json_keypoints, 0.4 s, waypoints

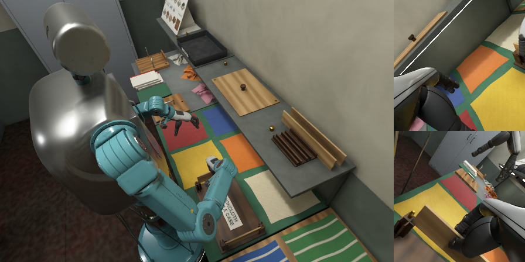R 328 -96 116, 2 10 -99, 14 98 10, 0, tips 15 38 124, 20 53 126, 4 54 125. L 322 124 224, 0 0 -100, -99 17 0, 96, tips 15 12 123, 21 -106 124, 4 -106 125. Base. Camera 58 -636 1064, 26 63 -73, 86 -50 -12
{"right": {"points": [325.7, -108.1, 235.6, 326.2, -105.8, 115.2, 329.1, -86.1, 117.3], "thumb": [15.3, 38.5, 123.9], "index": [20.2, 53.2, 125.6], "middle": [3.9, 53.5, 124.9]}, "left": {"points": [321.4, 124.3, 344.1, 264.6, 134.0, 223.9, 379.0, 114.8, 224.3], "thumb": [15.2, 12.0, 123.1], "index": [21.2, -105.7, 124.2], "middle": [4.1, -106.2, 125.3]}, "base": [0.0, 0.0, 0.000]}

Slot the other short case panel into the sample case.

{"right": {"points": [325.6, -108.1, 231.6, 326.2, -105.8, 111.2, 329.1, -86.1, 113.3], "thumb": [19.2, 65.5, 111.9], "index": [19.5, 34.0, 116.6], "middle": [4.8, 45.8, 120.2]}, "left": {"points": [321.5, 123.3, 344.2, 264.7, 133.0, 224.0, 379.1, 113.8, 224.4]}, "base": [-0.4, -0.2, 0.000]}
